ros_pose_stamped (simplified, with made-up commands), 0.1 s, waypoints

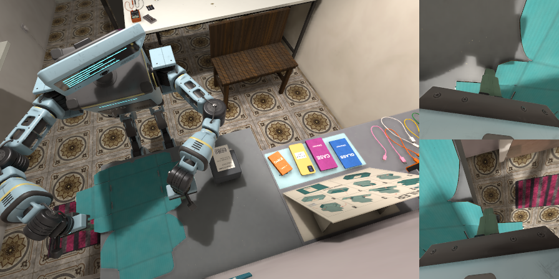R 640 -212 16, -1 14 -99, 3 -99 -14, 0. L 625 177 15, 1 -12 -99, 3 -99 12, 0. Base. Camera 856 265 862, -48 10 -87, 28 96 -4
right_pose: {position: {x: 0.6399, y: -0.2121, z: 0.0158}, orientation: {x: -0.998, y: -0.017, z: 0.003, w: 0.068}}
right_gripper: {position: 0.0000}
left_pose: {position: {x: 0.6254, y: 0.1771, z: 0.0150}, orientation: {x: 0.998, y: 0.013, z: 0.006, w: 0.059}}
left_gripper: {position: 0.0000}
base: {forward: 0.0000, left: 0.0000, turn_left: 0.000}

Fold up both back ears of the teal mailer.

right_pose: {position: {x: 0.6395, y: -0.2117, z: 0.0125}, orientation: {x: -0.996, y: -0.017, z: 0.003, w: 0.092}}
right_gripper: {position: 0.0001}
left_pose: {position: {x: 0.6250, y: 0.1755, z: 0.0130}, orientation: {x: 0.996, y: 0.013, z: 0.006, w: 0.089}}
base: {forward: -0.0003, left: 0.0002, turn_left: 0.001}
